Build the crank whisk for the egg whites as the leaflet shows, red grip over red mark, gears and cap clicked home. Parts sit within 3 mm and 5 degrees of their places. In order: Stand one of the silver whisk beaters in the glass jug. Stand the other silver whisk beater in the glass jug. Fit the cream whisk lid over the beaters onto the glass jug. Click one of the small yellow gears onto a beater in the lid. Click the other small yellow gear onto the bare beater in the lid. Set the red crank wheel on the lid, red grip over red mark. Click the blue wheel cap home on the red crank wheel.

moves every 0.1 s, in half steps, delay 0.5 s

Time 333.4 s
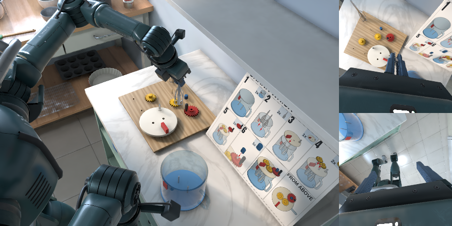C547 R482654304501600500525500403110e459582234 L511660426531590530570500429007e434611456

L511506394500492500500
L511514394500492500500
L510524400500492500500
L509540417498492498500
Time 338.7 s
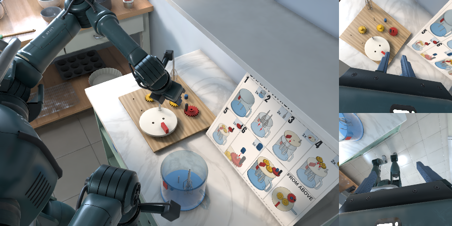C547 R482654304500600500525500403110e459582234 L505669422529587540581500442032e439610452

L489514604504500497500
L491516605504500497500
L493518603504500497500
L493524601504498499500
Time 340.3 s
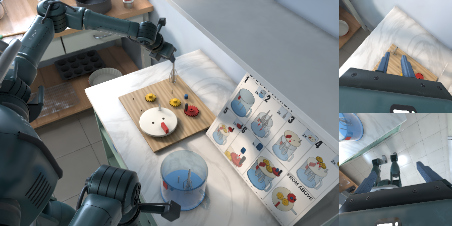C547 R482654304500600500525500403110e459582234 L501684492533582547582500442032e409624468

L527558534500500500497
L527562536
L521546527
L511526514500500498471
L505510505
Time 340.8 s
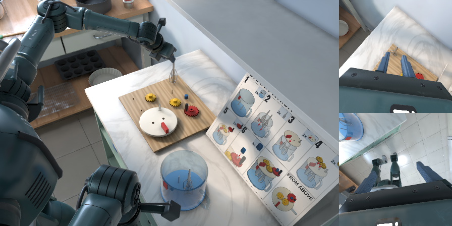C547 R482654304501600500525500403110e459582234 L501684492533582547582500442032e409624468

hold
hold
L500500500
hold
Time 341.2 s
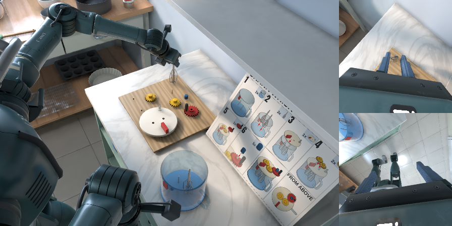C547 R482654304501600500525500403110e459582234 L506696498533582547582500442029e416627467

L500498500
L500482500
L500464500
L500446500
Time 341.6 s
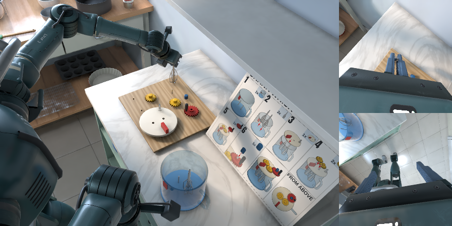C547 R482654304501600500525500403110e459582234 L507697499533582547582500442006e417628466

L499436494
L500434469
L501440443500498502500
L503446418500496502500
L505452406500496500500e511470492
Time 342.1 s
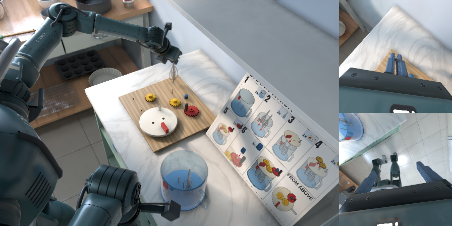C547 R482654304501600500525500403110e459582234 L507692499533582547582500442006e416627467

L503456398500496500500
L503462396500496500500
L504468391500496500500
L504472391500496500500
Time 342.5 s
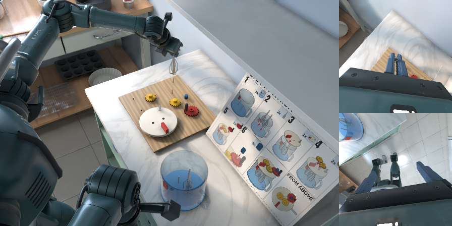C547 R482654304501600500525500403110e459582234 L507678490533582547582500443006e414623467

L502474392500496500500
L504476391500496500500
L504480391498496500500e556468463
L504484391e557470459
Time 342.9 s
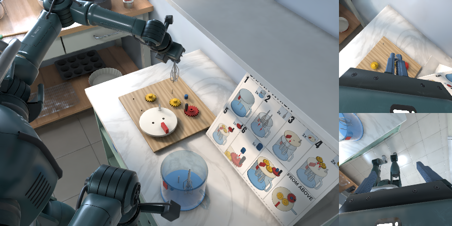C547 R482654304500600500525500403110e459582234 L507669468532582548584500446006e418617465

L504488391500496500500e560472452
L504490389
L503492387500496500500
L503496387
